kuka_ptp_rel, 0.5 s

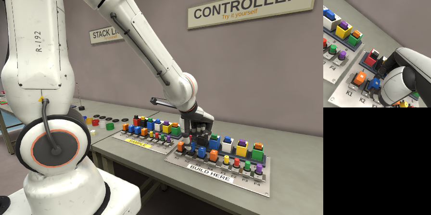R joints 28 -1 142 68 18 -97, 482 -139 816, 1 0 -100, 100 -6 1, 11, tips 21 43 176, 22 86 178, 9 64 89, -15 61 80, -31 59 72. Torso joints 421. Base. Camera -85 -353 1150, 82 51 -28, 52 -85 -4

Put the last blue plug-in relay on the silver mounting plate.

PTP_REL {A1 0.08, A2 3.27, A3 0.66, A4 14.56, A5 -0.71, A6 -14.77}
GRIP(0.0)
SET_thumb({thumb_x 1.4, thumb_y 1.2, thumb_z -0.1})
